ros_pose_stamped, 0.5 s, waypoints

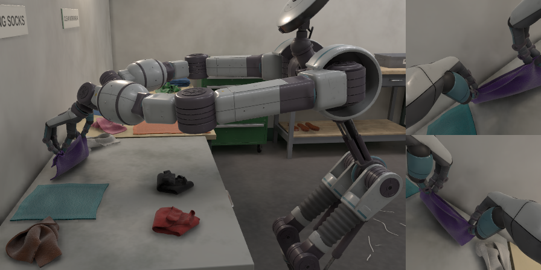R 986 -241 918, 13 1 -99, 99 4 13, 1, tips 22 47 153, 30 68 155, 6 68 154. L 1025 -65 914, 14 -2 -99, -98 15 -14, 0, tips 23 -49 152, 30 -71 154, 6 -69 154. Base. Camera 666 1332 1394, -12 -95 -30, -99 12 1
right_pose: {position: {x: 0.9857, y: -0.2407, z: 0.9178}, orientation: {x: 0.693, y: 0.718, z: 0.049, w: 0.045}}
right_gripper: {position: 0.0014}
right_thumb: {thumb_x: 0.0223, thumb_y: 0.0465, thumb_z: 0.1530}
right_index: {index_x: 0.0304, index_y: 0.0684, index_z: 0.1549}
right_middle: {middle_x: 0.0061, middle_y: 0.0684, middle_z: 0.1538}
left_pose: {position: {x: 1.0249, y: -0.0646, z: 0.9137}, orientation: {x: -0.649, y: 0.758, z: -0.051, w: 0.046}}
left_gripper: {position: 0.0003}
left_thumb: {thumb_x: 0.0231, thumb_y: -0.0490, thumb_z: 0.1523}
left_index: {index_x: 0.0305, index_y: -0.0706, index_z: 0.1543}
left_middle: {middle_x: 0.0059, middle_y: -0.0687, middle_z: 0.1539}
base: {forward: 0.0000, left: 0.0000, turn_left: 0.000}

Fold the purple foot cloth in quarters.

right_pose: {position: {x: 0.9846, y: -0.2407, z: 0.9078}, orientation: {x: 0.693, y: 0.718, z: 0.049, w: 0.045}}
right_gripper: {position: 0.0000}
right_thumb: {thumb_x: 0.0233, thumb_y: 0.0616, thumb_z: 0.1478}
right_index: {index_x: 0.0297, index_y: 0.0565, index_z: 0.1507}
right_middle: {middle_x: 0.0066, middle_y: 0.0653, middle_z: 0.1522}
left_pose: {position: {x: 1.0244, y: -0.0646, z: 0.9043}, orientation: {x: -0.649, y: 0.758, z: -0.051, w: 0.046}}
left_gripper: {position: 0.0000}
left_thumb: {thumb_x: 0.0234, thumb_y: -0.0597, thumb_z: 0.1489}
left_index: {index_x: 0.0298, index_y: -0.0613, index_z: 0.1508}
left_middle: {middle_x: 0.0061, middle_y: -0.0655, middle_z: 0.1525}
base: {forward: -0.0001, left: 0.0000, turn_left: 0.000}
